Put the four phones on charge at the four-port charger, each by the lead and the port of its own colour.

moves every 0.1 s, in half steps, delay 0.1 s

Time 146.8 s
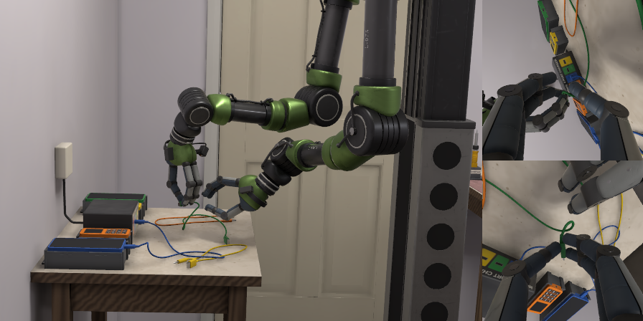C509 R466605705513598488572483432002t500490644i512509646m488509647e550547738 L482607711411528535510588454017t500517645i512483647m488484647e568548627

R496498481488488504500 L489506478491486504500
R493498473482484506500 L483508470486482505500
R492498469478480507500 L480508465486480505500
R491500467476478508500 L478510464485480506500
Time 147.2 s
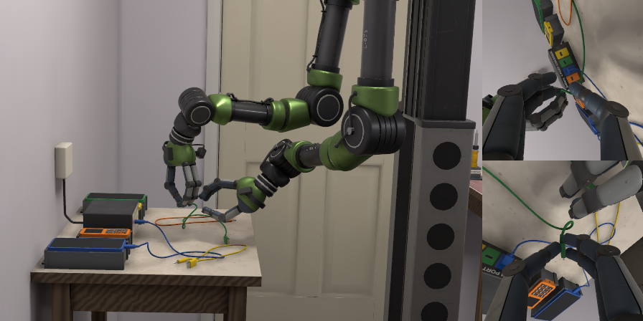C509 R465605702512598482577479440002t500490644i512509646m488509647e550547738 L480608707408528526512586450017t500517645i512483647m488484647e567548629

R491500467476480508500 L482508469488484504500
R491498467477480509500 L487506475491486504500
R493498473480484507500 L494502485494492502500
R495498479486488505500
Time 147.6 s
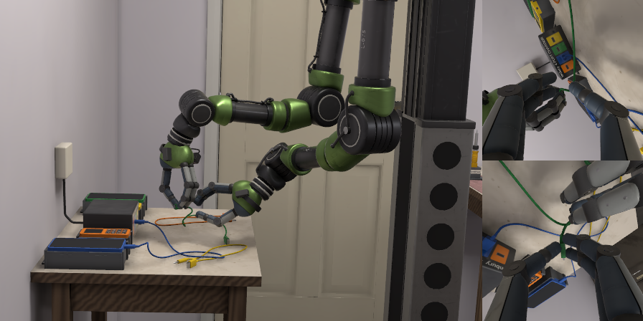C509 R463605696510595470585476453002t500490644i512509646m488509647e551547739 L476609702405527516515583446017t500517645i512483647m488484647e565548632

R496500488492494503500
hold
R500498497
hold
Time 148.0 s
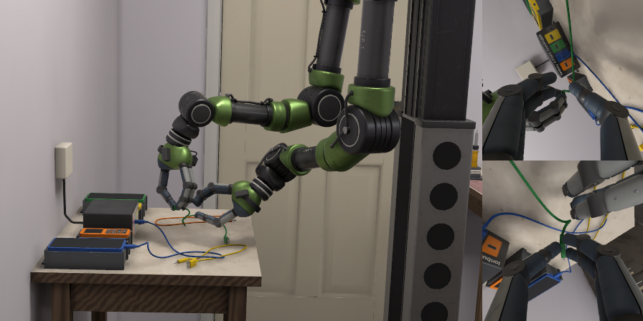C509 R463605694510593466587475457002t500490644i512509646m488509647e552547739 L476609702405527515515582445017t500517645i512483647m488484647e565548632

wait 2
L498500501500492500500
L497504502502482499500
L495506506502468496500
L493508508504456495500
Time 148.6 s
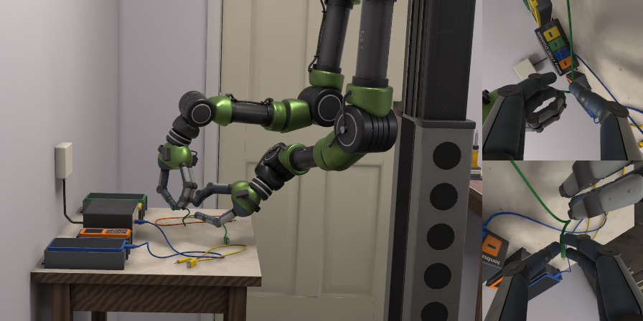C509 R463605693510593466587475457002t500490644i512509646m488509647e552547739 L476610702404528509519582446017t500517645i512483647m488484647e564548634

L490508510502448493500
L488510511502444493500
L487510509504444492500
L487510509504444492500
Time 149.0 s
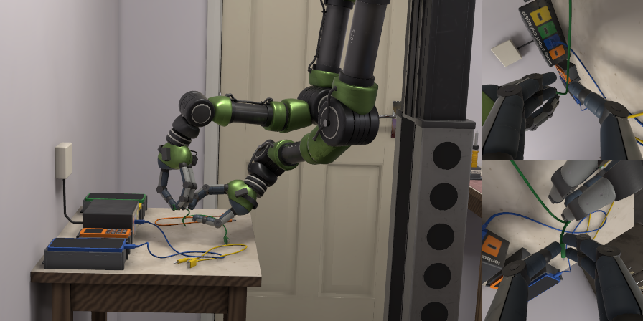C509 R463605694510593466587475457002t500490644i512509646m488509647e552547739 L474612703407531481536582456017t500517645i512483647m488484647e557546648

L485510506504448492500
L484508502502458493500i500501499
L486506498502472496500t500497499i500504499m500503499
L492502496t500498500i500502500m500502500
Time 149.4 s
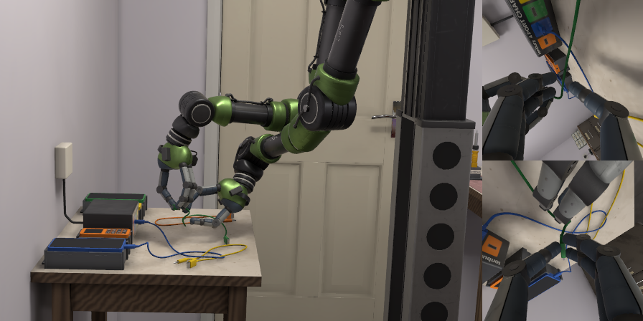C509 R463605694510593466587475457002t500490644i512509646m488509647e552547739 L471613703417535456550581470016t500517645i512484647m488484647e547541665

L498500497502494499500t500498499i500502499m500502499
Lt500497499i500503499m500503499
Lt500500501i500499500m500500501
Lt500501501i500499501m500499501
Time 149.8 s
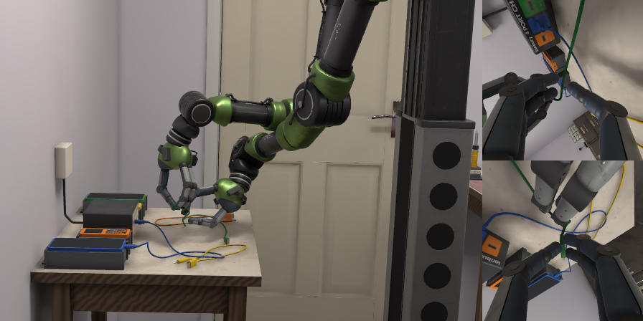C509 R463605694510593466587475457002t500490644i512509646m488509647e552547739 L470614703419536453552581473010t500514644i512487646m488487646e545539668

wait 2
L496502495497504502500
L491506491494510505500
L488508487490514507500
L488508487490514507500
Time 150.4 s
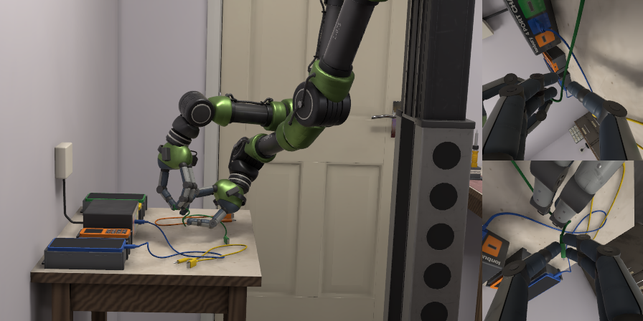C509 R463605694510593466587475457002t500490644i512509646m488509647e552547739 L469614702418534454550581471013t500515645i512485647m488486647e544539668

hold
L496500495
L500500497498502501500
hold
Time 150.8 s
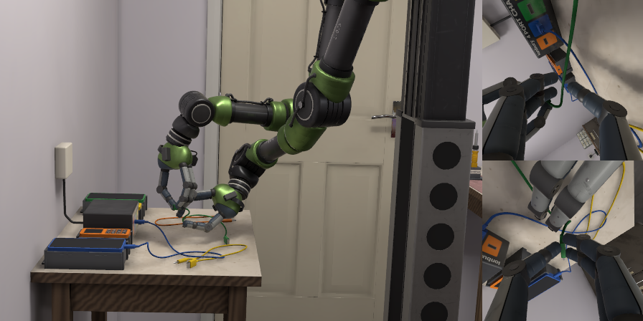C509 R463605694510593466587475457002t500490644i512509646m488509647e552547739 L467615701414530458546581464013t500515645i512485647m488486647e545539667

hold
Lt500496500i500505500m500504500
Lt500495500m500505500
Li500506500m500505500
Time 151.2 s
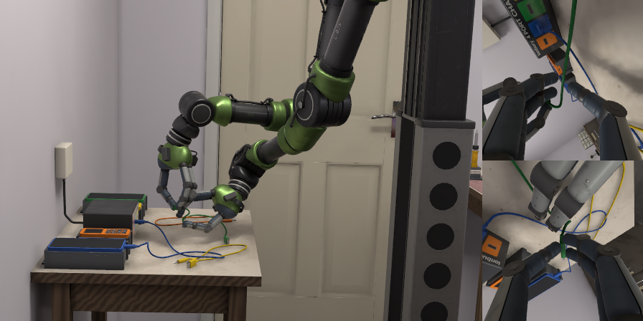C509 R463605694510593466587475457002t500490644i512509646m488509647e552547739 L467615701414529458546581464011t500515645i512486647m488486647e545539667

Lt500495500i500506500m500506500
Lt500495500i500506500m500505500
L502498499t500495500i500506500m500506500
Lt500494499i500507499m500506499
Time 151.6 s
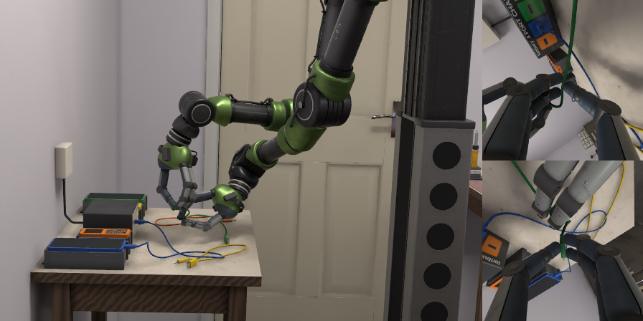C509 R463605694510593466587475457002t500490644i512509646m488509647e552547739 L467615701414529458546581464000t500509646i512493647m488492647e545539667

Lt500493499m500507499
Lt500495498i500505498m500505498
Lt500493497i500507497m500506497
Lt500492497i500508497m500507497
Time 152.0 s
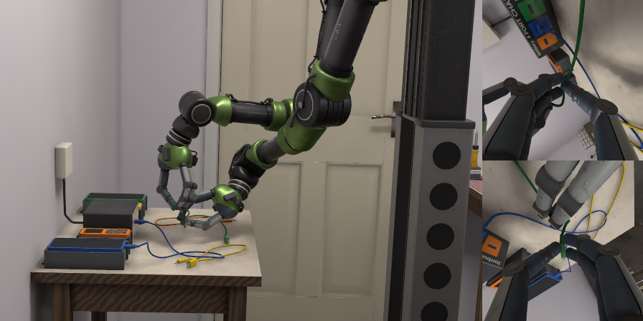C509 R463605694510593466587475457002t500490644i512509646m488509647e552547739 L467615701414529458546581464000t500508647i512495648m488495648e545539667

Lt500492497
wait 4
L500498497
hold
hold
hold
R503498500498502497500 L503496498501502502500
R501496502497506492500 L506494498501508502500
R498492504495514486500 L508492497503516500500
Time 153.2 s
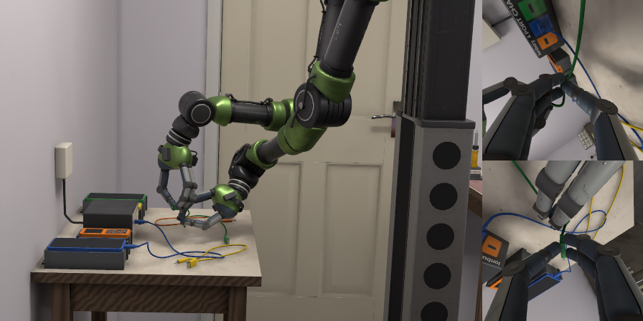C509 R463605694511593465586474457002t500490644i512509646m488509647e552547739 L467615701414529459545581464000t500508647i512495648m488495648e545540667

R495488506492520479500 L510488497504524499500
R491484511489528471500 L510482497506534498500
R490484517486534463500 L513478498506544498500
R485484521483542456500 L516474498507552500500
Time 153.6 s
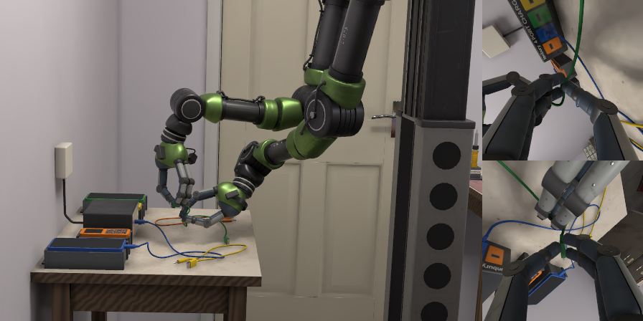C509 R462603695518589458576461448002t500490644i512509646m488509647e548547738 L468613701409531473540582459000t500508647i512495648m488495648e550544658

R484488526481548450500 L516472498507556500500
R482492533478552447500 L518468497508562501500
R484500539479554444500 L518466497510566500500
R491506541478554442500 L519466499510568500500
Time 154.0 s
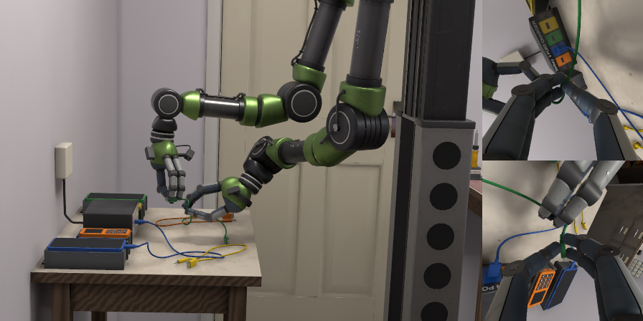C509 R459601699528576442544436437002t500490644i512509646m488509647e537545738 L471608702406533506526584452000t500508647i512495648m488495648e561548640

R498510541478556442500 L519466499510568500500
R508510539477554445500 L517466500510566500500
R516508535478552447500 L517468500510562500500
R521504529481548450500 L516470501508558501500
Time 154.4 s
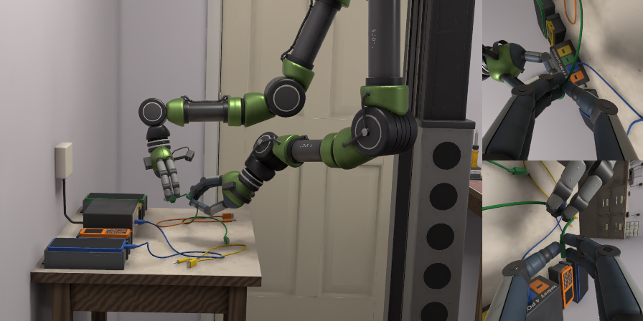C509 R459602706529557423498420440002t500490644i512509646m488509647e528542741 L473603703416532544507587451000t500508647i512495648m488495648e572547624

R520500525481542454500 L513472501508552501500
R521498519484536462500 L510476500506544501500
R518498514488530469500 L507480500506536501500
R514498509491522477500 L507486500503528500500
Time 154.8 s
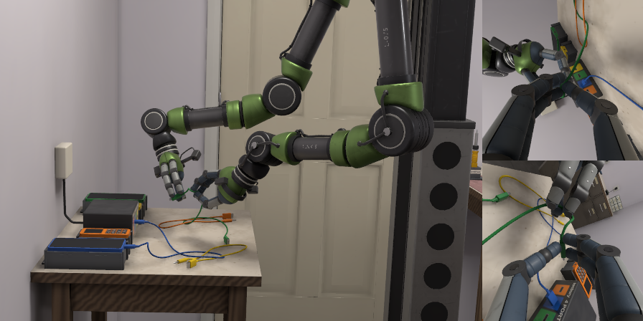C509 R462602710521541411464419454002t500490644i512509646m488509647e527541745 L476599703433530568494589455000t500508647i512495648m488495648e579546621

R509498506494514485500i500493497 L506490501503518500500
R507498502t500505498i500496498m500496498 L504494499501510502500
Rt500498500i500502499m500502499 L503496500
Rt500494501i500506500m500505500
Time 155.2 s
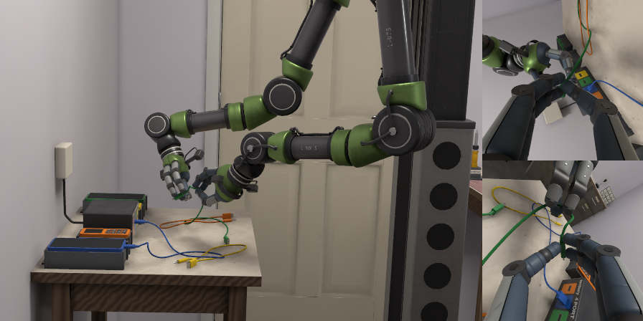C509 R463602711516536408453421460002t500490644i512509646m488510647e528542747 L476597704440529575488589457000t500508647i512495648m488495648e581546622

Rt500494501i500506500m500505500
Rt500495501
R501498502t500495500i500505500m500505500
R500494507t500495500i500504500m500505500
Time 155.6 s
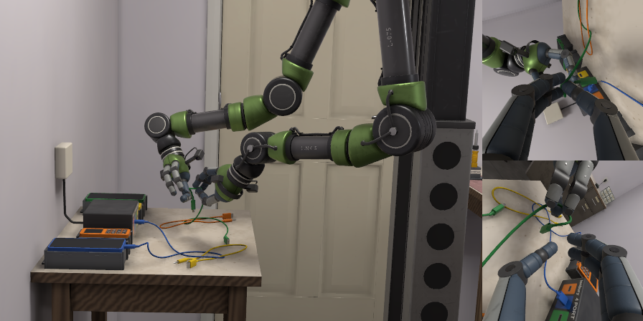C509 R463602711516536408453421460014t500484645i512515646m488515647e528542747 L476597704441528575488589457000t500508647i512495648m488495648e581546622

R499494516
R498496524
R497504530
R497516530
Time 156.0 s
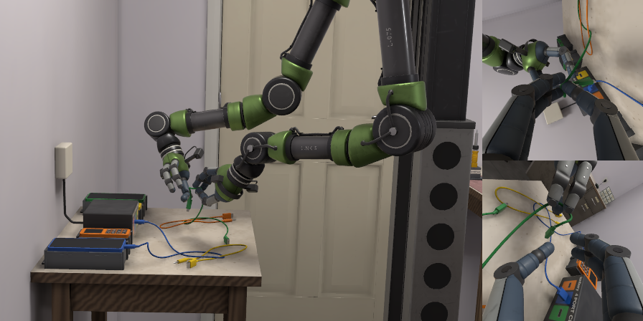C509 R462601713516536408453421460022t500480645i512518646m488519647e527542747 L476597704440528575488589457000t500508647i512495648m488495648e581546622

R498528524
R499538516
R500538507
R501528502
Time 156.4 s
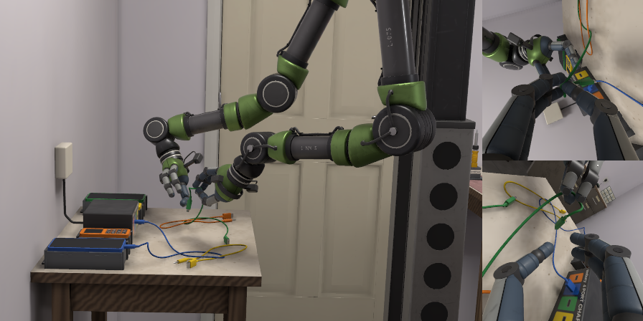C509 R462606717517536408453421461022t500479645i512519646m488519647e524540749 L476597704440529575488589457000t500508647i512495648m488495648e581546622

hold
hold
hold
hold
R503498500
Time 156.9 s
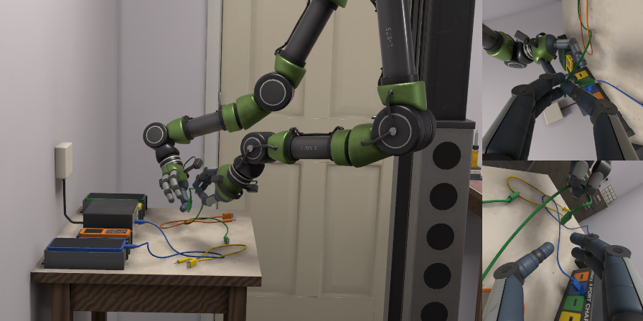C509 R462609717517536408453421460022t500479645i512519646m488519647e522539750 L476597704440529575488589457000t500507647i512495648m488495648e581546622

hold
L503500500
hold
hold
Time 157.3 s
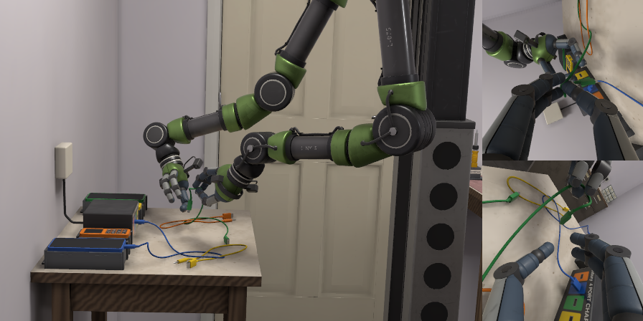C509 R462609718517536408453421460022t500479645i512519646m488519647e522539750 L476597704440529575488589457000t500507647i512495648m488495648e581546622

hold
R504500492496510495500t500502500i500499500m500498500 L503500498503496498500
R508502484493520490500t500505498i500496499m500496499 L504500495508492497500
R515504477488534484500t500502500i500499500m500499500 L505500494514484492500
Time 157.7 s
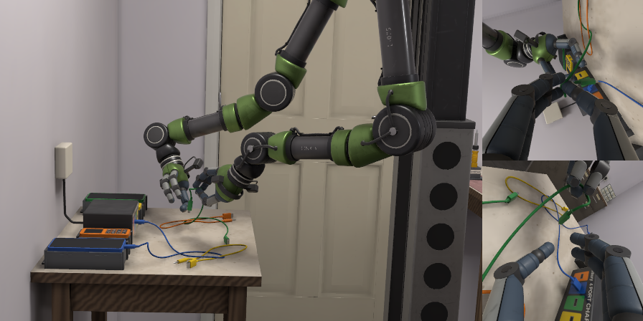C509 R462609717514535408451422462021t500480645i512518646m488518647e523540750 L476597704440528575489590457000t500507647i512495648m488495648e581546622

R520504470485544479500t500499500 L507500492519478491500
R524502468481550474500t500498501 L509500491523474491500
R525500470479552471500 L509500489523474491500
R524498475478552469500 L509500489525474490500
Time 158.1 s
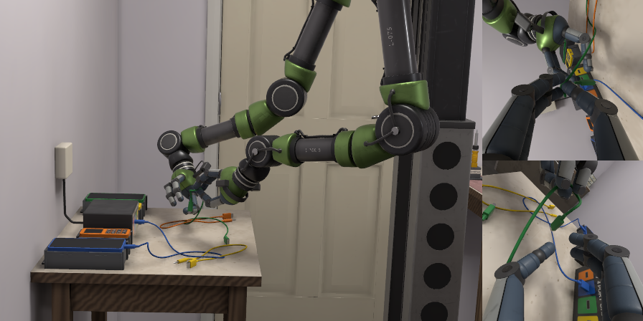C509 R464610712494526404434427484019t500481645i512517646m488518646e530543749 L477597702432524569499594467000t500507647i512495648m488495648e582545620

R523496478478550467500i500501500 L507500490525474490500
R524494482477548465500 L507500490525474490500
R524494485476546463500 L506500491522474489500
R526494488474544462500 L506500491519478491500
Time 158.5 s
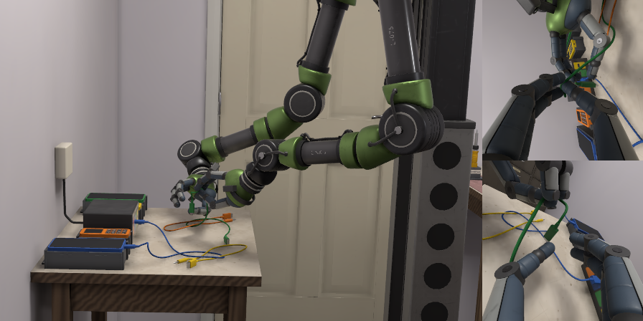C509 R467609708470518406420441514020t500481645i512518646m488518646e542546748 L478597700423519561509598481000t500507647i512495648m488495648e584545618

R527492493473544463500 L505500494515484494500
R531492495472542461500 L505500496509490496500
R530490498471540460500
R533488498469536458500
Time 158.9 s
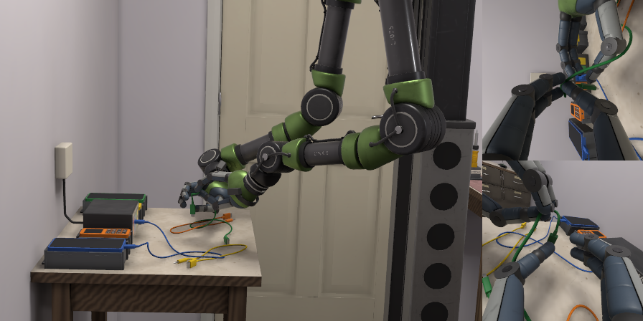C509 R471608707450513414417465543020t500481645i512518646m488518646e553548745 L478597699418517555514599490000t500507647i512495648m488495648e584545617

R532488499469534458500
R529490499474528464500
R523492501478522474500
R516494501487514485500
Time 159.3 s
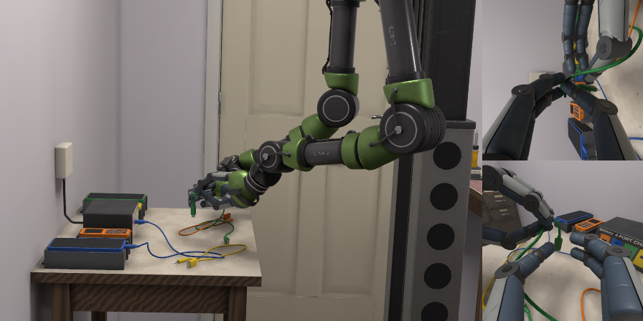C509 R476606707438513423422493562020t500481645i512518646m488518646e564548743 L478597699418517555514598490000t500507647i512495648m488495648e584545617

hold
hold
hold
R498502497496494501500
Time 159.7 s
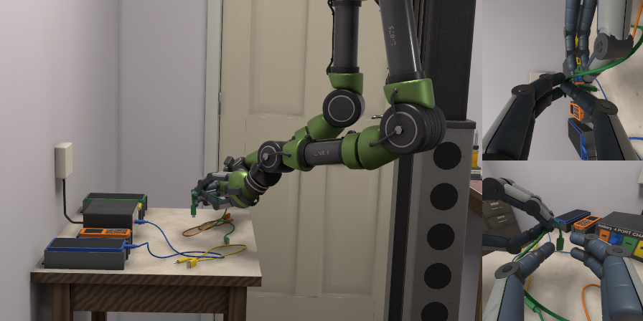C509 R477606708435512425425499566020t500481645i512518646m488518646e567548742 L478597699418517555514598490000t500507647i512495648m488495648e584545617

R496504495491490501500
R491508491484480502500
R487510489480476503500
R483512487477472502500
